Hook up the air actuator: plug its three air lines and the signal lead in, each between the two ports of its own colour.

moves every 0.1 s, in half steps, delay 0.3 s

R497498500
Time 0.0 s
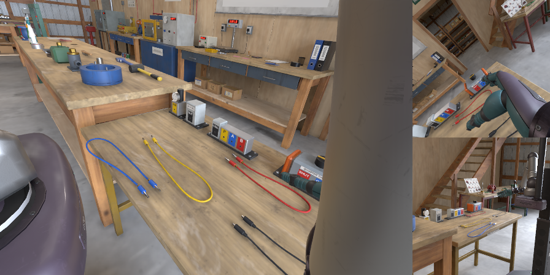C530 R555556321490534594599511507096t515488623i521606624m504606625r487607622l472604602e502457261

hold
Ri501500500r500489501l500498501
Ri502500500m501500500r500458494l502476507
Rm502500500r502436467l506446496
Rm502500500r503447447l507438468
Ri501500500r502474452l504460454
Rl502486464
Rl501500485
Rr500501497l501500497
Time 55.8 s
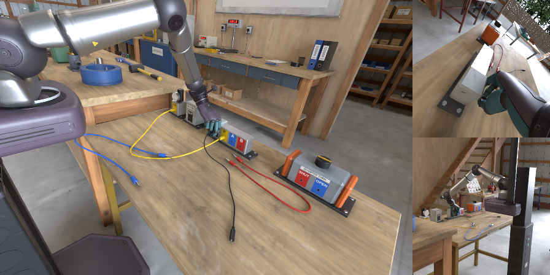C530 R515604450505600504567499426004t509540623i524560625m500559626r490543556l478542551e474493404

hold
hold
R504494510
R501494504
R500494497
R499494493
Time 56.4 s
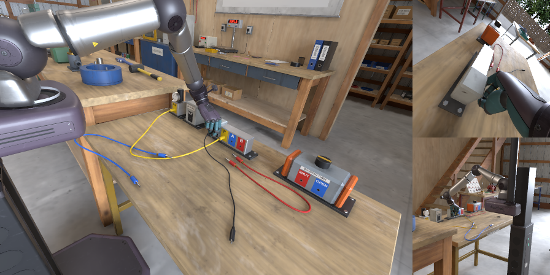C530 R515604450505600503567499426004t508540623i523560626m500559626r490543556l478542551e474493404

hold
hold
hold
R497496494
R494498492
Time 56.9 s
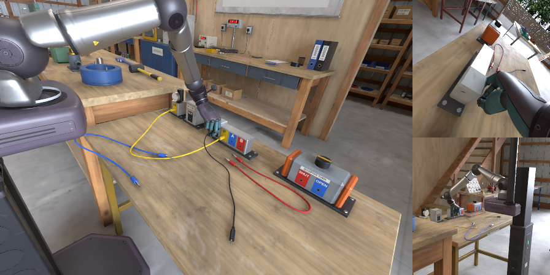C530 R515604450505600504568500427004t510539623i524560626m500558625r490543556l478542551e474492403

R494498492
hold
hold
hold
Rt507529485i497484493m505484491l500500501
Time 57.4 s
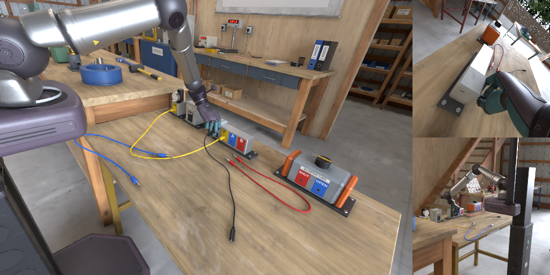C530 R515604449505600505568500427004t511539623i524560626m500557625r490543556l478542551e474491403

R499496496t505514494i498492497m505492495r500498504l500500503
Rt503496500i499502499m503503499r501496506l500499505
R504492501t500490501i499505500m499508500r500498505l501498505
R503482497t500489501i499506500m500509500
R497470489t500490501m500507500r500500502l500500503
R494454472503492494500t500496500i500502500m500502500r500499503l500500502
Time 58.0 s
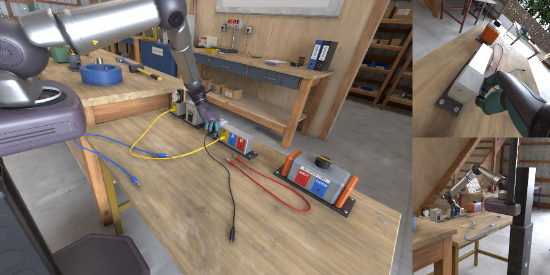C530 R514604448505600505568500427006t515538623i524560625m507558625r490541559l478541553e474491403

R492444455506482489500t501500500r500500502
R493444442513466476500t500502500i500499500r500500502
R493454436517452463500t500501500m500499500l500500501
R493466436517444455500r500500502
R490472436513442451500e484458470
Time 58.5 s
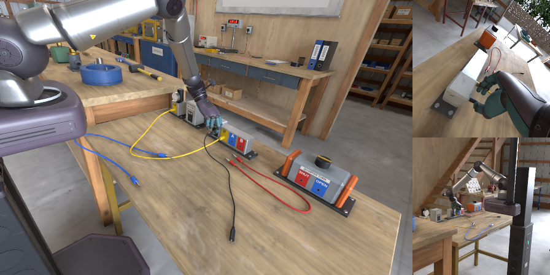C530 R514596445508599506571499430024t515527624i524566625m506566625r490539564l478540558e473483398

R493476436506442449500l501499501e503486472
R494478438500440449500e517506472
R497478438492438449500e523518475
R497480435484440450500e524524476
R500482432476440453500e523522477
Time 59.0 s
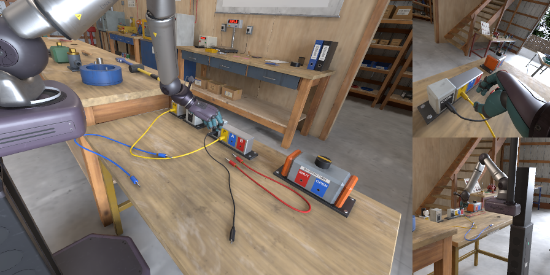C530 R514588431535591525590476463022t515528624i523565625m506565625r490540566l478540559e468469390

R503482429467442456500e518518479
R504484428462444459500
R506486426456446462500
R506488426452446466500
R509490426449446469500
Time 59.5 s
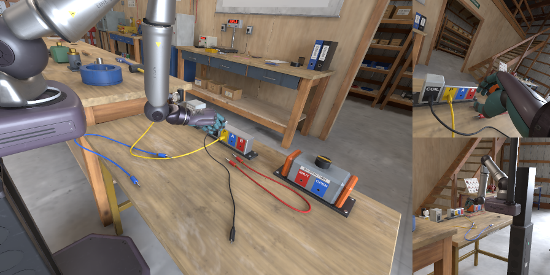C530 R515583416552579533581442512022t515528624i523565625m506565625r490540566l479539560e472472384

R509492426448448473500
R510494425445448476500
R510494425443450483500
R513494425441450491500
R514496426441448500500
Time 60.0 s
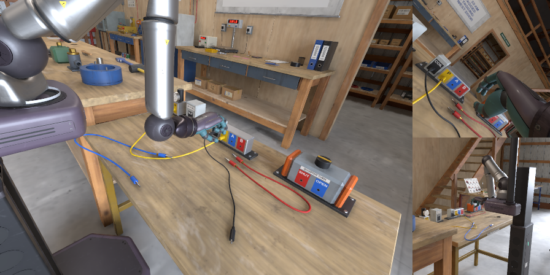C530 R518580399559575528548439563022t515528624i523565625m506565625r490540566l479539560e473472382

R514498426441448506500
R514500426443446508500
R514502424445446513500
R514504424448442518500
R516506422449442523500
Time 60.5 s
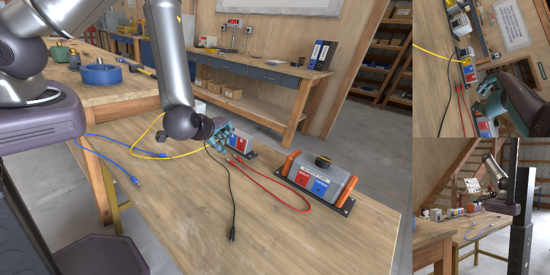C530 R521580381555582516510475596022t515528624i523565625m506565625r490540566l479539560e469467384

R516508425455440525500
R517510426459438527500
R517514426465436530500
R517518426467434533500
R516522425475434534500
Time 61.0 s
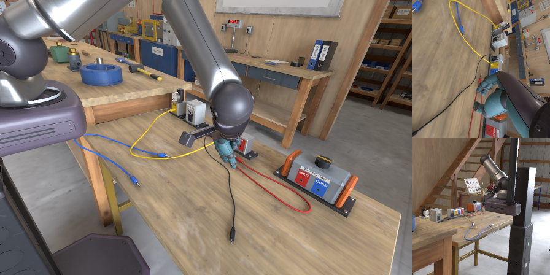C530 R524582362537593501461514591022t515528624i523565625m506565625r490540566l479539560e473475387

R516526428480434537500
R514534429486432537500
R513542436492434534500
R506550449496446527500
R500554463499462518500
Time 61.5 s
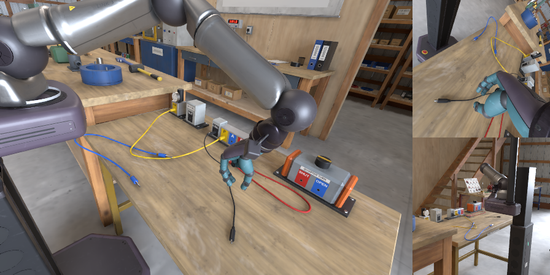C530 R528586347516599495421516559022t515528624i523565625m506565625r490540566l479539560e482491383

R494548480500480508500
R493534493500492503500
R494516500
R496506501
hold
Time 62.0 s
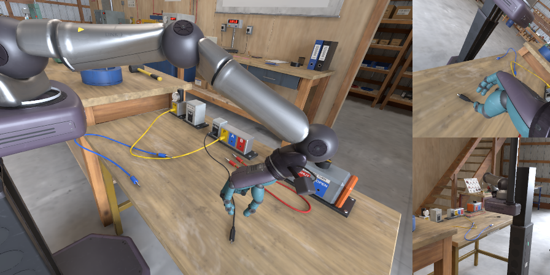C530 R528597336498600494403499524022t515528624i523565625m506565625r490540566l479539560e487510375

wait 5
R497498503
hold
hold
R497498500
hold
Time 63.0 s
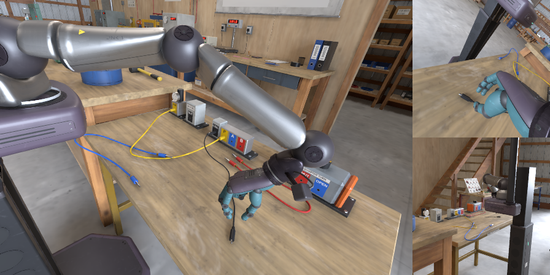C530 R528600336498600493403499523022t515528624i523565625m506565625r490540566l479539560e487512375

R497500497
R493508490
R490520482500502500500
R490534482
R493544487
R496544496
R497536500t500504500i500496500m500495500
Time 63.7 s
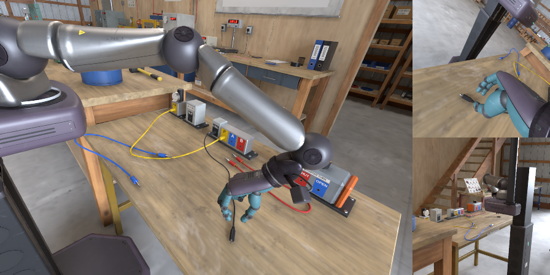C530 R527601334498600493403499524022t515528624i523565625m506565625r490540566l479539560e488513374

R497524500
R497514500t500504500i500496500m500495500
Rt500504500i500495500m500495500
Rt500504500m500495500
Rt500504500i500495500m500495500
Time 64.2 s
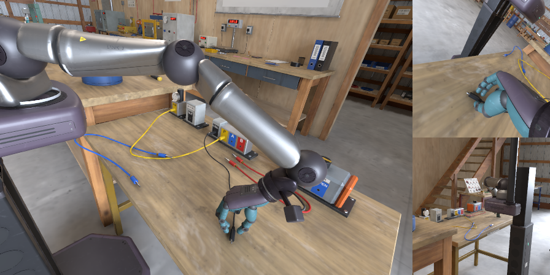C530 R527610333498600493403499524016t515531624i523562625m506562625r490540566l479539560e488519371

R499500499t500499500i500499500m500495500
Rt500504499i500498499m500499499
Rt501512496i499495498m499496498r500501498l500500498
Rt502520493i499492497m499494496r500500497
Rt502520493i498491497m499492496l501500497
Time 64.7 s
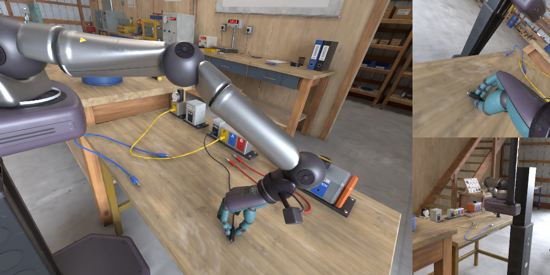C530 R527611333498600494403499524008t515533625i524558626m506556626r490540566l479539560e488519371

Rr500500497
R496492501i498490496r500500497l501501497
R496478501r500500497
R493460507500504497500m500492496r500500497l500500498
R489446514500514492500t502519493m500491496r500500497l500500498
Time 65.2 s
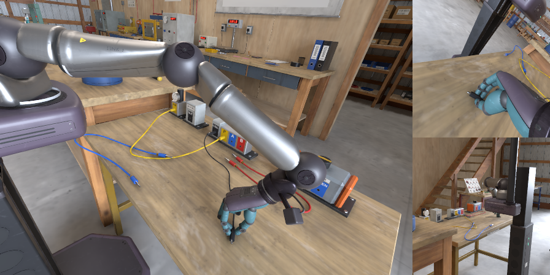C530 R527611333498600493403499524005t515536624i523557625m506556625r490540563l479539557e488520371

R484438527499526484500
R477438537500538477500r500501497l500501498
R470442547504548470500
R466450554508554466500
R463456559513556465500r500501499l500501499
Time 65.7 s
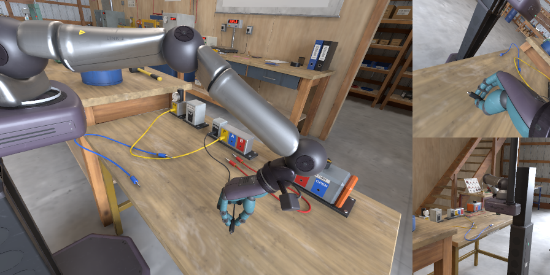C530 R526603335502600493405504532005t515536624i524557625m506556625r490540559l479540553e487510376

R462462564517556466500
R460468565521556467500
R459472566527556470500r499501499
R459476566531554475500
R459480569535552476500
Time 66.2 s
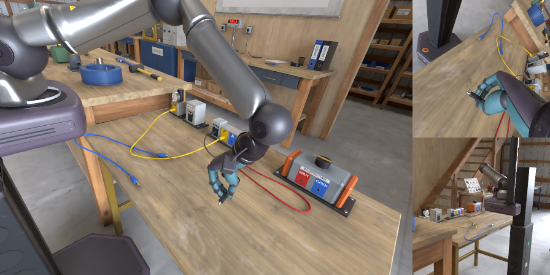C530 R520591348525597495429522567005t515536624i524557625m506556625r490541557l478541552e479486387

R460482571538550479500
R460484574542550483500
R460486574545550489500
R460490574548548494500
R463490574547548501500
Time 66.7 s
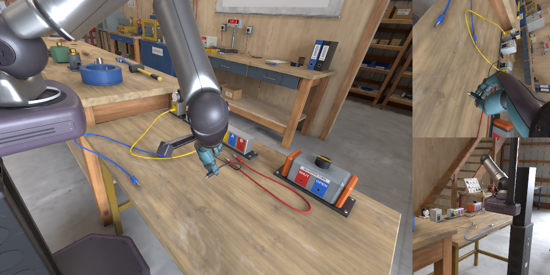C530 R512586364544590502469513594005t515536624i524557625m506556625r490542556l478542551e470469386

R465492575547548510500
R466492576542548520500
R466494576537548528500
R469496576531548534500
R469496576527548538500
